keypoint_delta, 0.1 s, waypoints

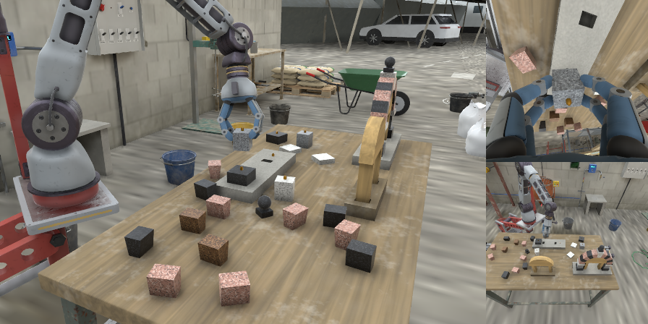R -1 293 990, 8 95 -31, 97 -15 -18, 38, tips 18 -27 146, 18 27 146, -18 27 146, -18 -27 146. Base. Camera 423, 0 35 94, 100 0 0

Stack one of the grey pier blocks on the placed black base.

R507486439502496496470500488t500531486i500457478m500458478r500543478 B500500500
